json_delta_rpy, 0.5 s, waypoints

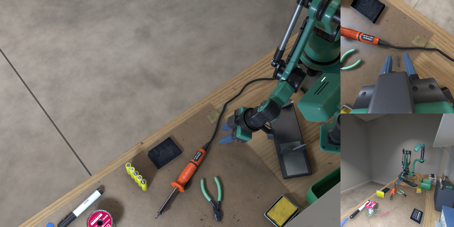R 216 244 38, 50 0 -86, 1 -100 0, 25. Camera 220 814 1341, 10 -42 -90, -99 -14 -4

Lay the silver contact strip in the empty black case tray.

{"arm": {"position": {"x": -2.0, "y": 2.5, "z": -23.7}, "rotation": {"roll": 0.0, "pitch": 0.2, "yaw": 0.1}}}
